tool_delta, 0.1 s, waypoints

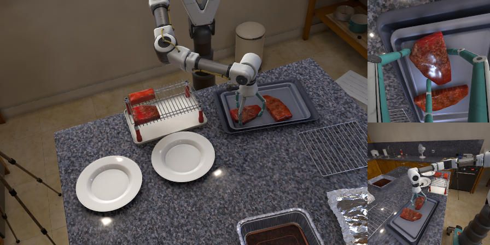R 199 1238 1188, 0 100 0, 51 0 86, 106, tips 0 -59 199, 51 29 200, -52 30 199. Base. Camera 1258, -5 73 68, 100 7 0

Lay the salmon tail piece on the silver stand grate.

R500500501500500500478t500502500i489493500m513493500 B500501500
